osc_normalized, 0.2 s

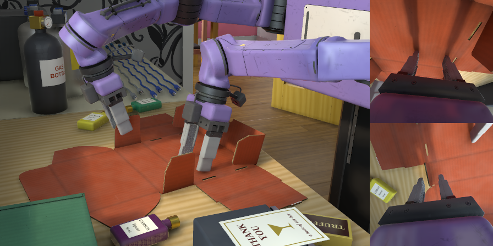R 592 -155 787, -31 2 -95, 0 100 2, 36. L 499 3 748, 27 0 -96, 0 100 0, 60. Base. Camera 910 651 1119, -48 -80 -36, -86 51 0

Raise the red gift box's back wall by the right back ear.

[0.001, -0.001, -0.002, -0.006, 0.004, 0.006, 0.22, 0.000, 0.000, 0.000, 0.000, 0.000, 0.000, -0.28, 0.000, 0.000, 0.000]
